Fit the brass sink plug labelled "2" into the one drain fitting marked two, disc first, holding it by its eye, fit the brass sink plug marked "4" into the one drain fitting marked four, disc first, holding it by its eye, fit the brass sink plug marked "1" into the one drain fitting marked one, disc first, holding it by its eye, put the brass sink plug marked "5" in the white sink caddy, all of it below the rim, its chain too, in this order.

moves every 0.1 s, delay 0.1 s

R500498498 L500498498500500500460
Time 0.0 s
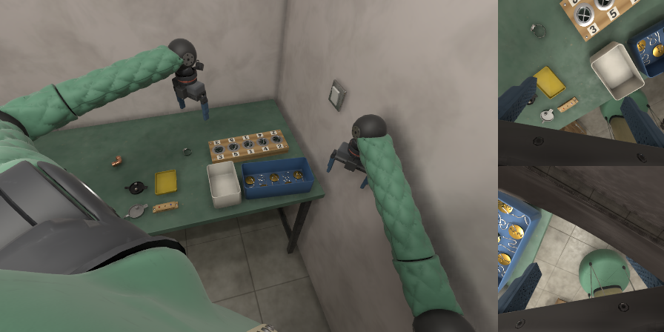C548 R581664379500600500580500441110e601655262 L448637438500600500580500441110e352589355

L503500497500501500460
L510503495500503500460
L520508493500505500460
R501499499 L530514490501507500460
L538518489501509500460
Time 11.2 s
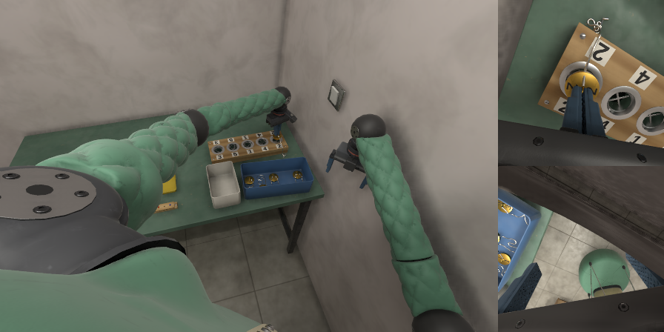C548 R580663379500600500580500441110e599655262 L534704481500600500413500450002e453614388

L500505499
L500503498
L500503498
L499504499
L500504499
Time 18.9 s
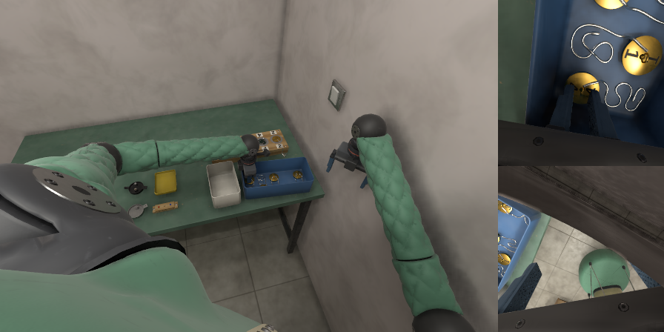C548 R581663379500600500580500441110e600655263 L498718421500600500515500401020e390624366

hold
hold
hold
hold
L500490499
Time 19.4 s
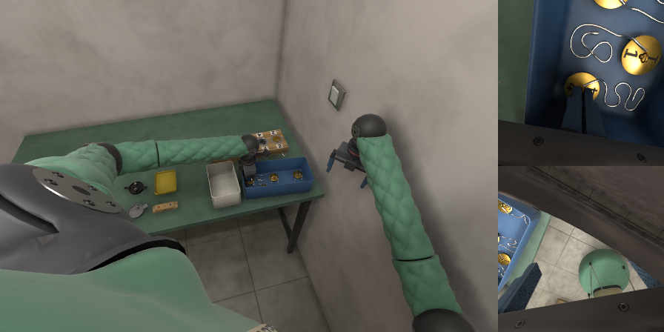C548 R581663379500600500580500441110e600655263 L498718421500600500514500401002e390624366

L500479499
L500465499
L501454497500502500500
L500448496500503500500
L501444496500503500500
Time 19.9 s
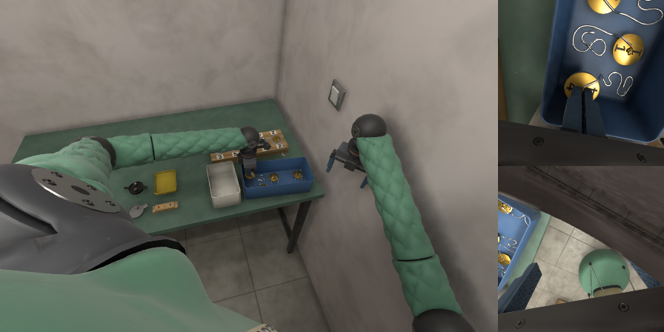C548 R581663379500600500580500441110e600655262 L498705420500600500513500401002e386619367

L501443496500503500500
L501444496499504500500
L501444497499504501500
L501443496500503501500
L501444496500503500500
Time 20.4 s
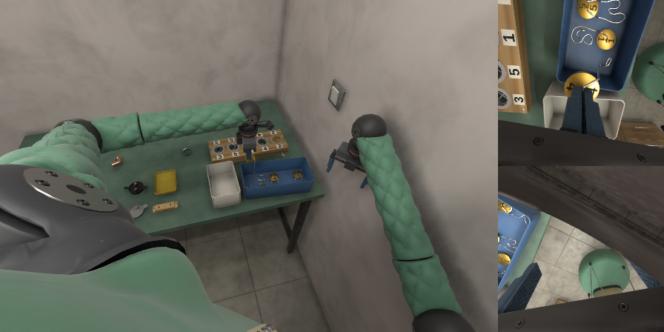C548 R581663379500600500580500441110e600655263 L498675419500600500507500400002e381607372

L501444496500504500500e501482510
L502444500500504500500
L505445504500503500500
L509450514499503500500
L513458525499503500500
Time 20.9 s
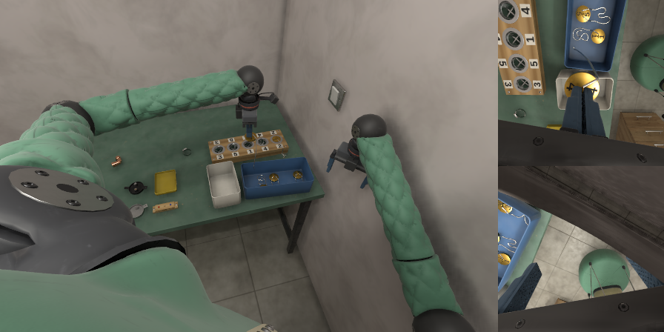C548 R581663379500600500580500441110e601655263 L499645419500600501500501400002e380597376

L518470535500503500500
L521481543501504500500
L523490547501504500500
L523497547501503500500
L522506545501503500500
